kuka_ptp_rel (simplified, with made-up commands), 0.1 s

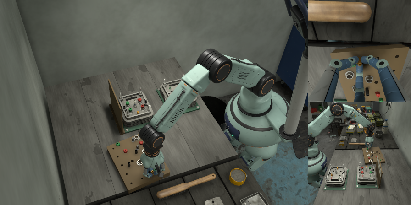R joints -17 38 83 -3 51 46, 531 165 44, -1 0 -100, 88 -47 -1, 7, tips 0 -11 146, 10 6 146, -10 6 146. Torso joints 238. Base. Camera 791 884 1287, -24 -64 -73, -94 34 1

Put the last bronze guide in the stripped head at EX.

PTP_REL {A1 -0.02, A2 -0.44, A3 0.00, A4 0.02, A5 0.43, A6 -0.01}
GRIP(0.0)
